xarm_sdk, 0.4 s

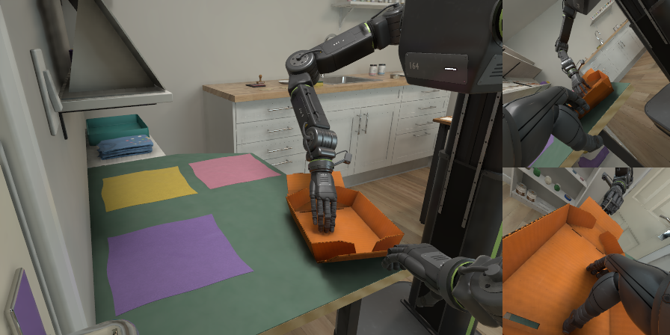R 404 39 14, 1 0 -100, 29 96 0, 81, tips 12 -11 103, 18 89 104, 3 90 105, -10 90 103, -23 86 87. L 408 337 62, -3 -42 -91, 7 91 -42, 49, tips 13 -9 104, 18 -70 106, 3 -71 105, -10 -71 102, -23 -71 92. Base. Camera 768 672 435, -24 -90 -37, -97 26 -1
right.set_servo_cartesian([403.8, 38.7, 14.2, 179.8, 0.4, 163.1])
right.set_gripper_position(850)
right.move_thumb(12.5, -10.7, 103.2)
right.move_index(17.5, 88.6, 104.4)
right.move_middle(3.5, 89.8, 105.1)
right.move_ring(-10.4, 90.2, 102.7)
right.move_little(-23.4, 86.4, 86.6)
left.set_servo_cartesian([408.0, 337.1, 62.3, -155.3, 0.3, 175.5])
left.set_gripper_position(516)
left.move_thumb(13.0, -9.2, 104.4)
left.move_index(17.6, -70.0, 105.6)
left.move_middle(3.5, -71.5, 105.3)
left.move_ring(-10.3, -70.8, 102.4)
left.move_little(-22.6, -71.1, 91.8)
base.move(0.0, 0.0, 0.0)

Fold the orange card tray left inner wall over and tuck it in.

right.set_servo_cartesian([403.1, 38.4, 7.7, 181.4, 0.1, 163.1])
right.set_gripper_position(847)
right.move_thumb(12.8, -10.5, 103.2)
right.move_index(17.5, 88.9, 104.7)
right.move_middle(3.3, 93.8, 105.9)
right.move_ring(-10.4, 90.4, 102.6)
right.move_little(-23.5, 87.9, 86.3)
left.set_servo_cartesian([407.5, 328.3, 46.9, -155.2, 0.2, 175.0])
left.set_gripper_position(492)
left.move_thumb(13.0, -9.3, 104.4)
left.move_index(17.6, -68.8, 105.6)
left.move_middle(3.5, -69.6, 105.2)
left.move_ring(-10.3, -70.2, 102.4)
base.move(-0.1, 0.1, 0.0)
